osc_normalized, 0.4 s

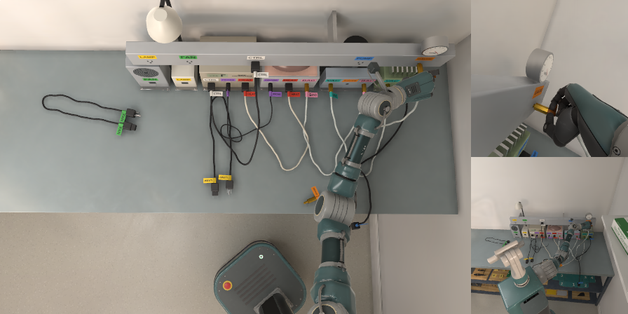R 350 -858 1068, 3 -68 -73, -41 -67 61, 0, tips 17 39 105, 18 59 105, 6 44 66, -10 42 59, -22 41 53. Base. Camera 410 -166 2125, 10 -9 -99, -64 -77 0

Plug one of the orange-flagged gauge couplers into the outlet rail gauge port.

[0.023, 0.009, -0.011, 0.000, 0.000, 0.000, 1.00, 0.002, 0.018, -0.010, 0.000, -0.007, -0.001, 0.000, 0.001, -0.009, 0.002, 0.002, -0.008, -0.005, 0.007, -0.009, 0.000, 0.000, 0.000]
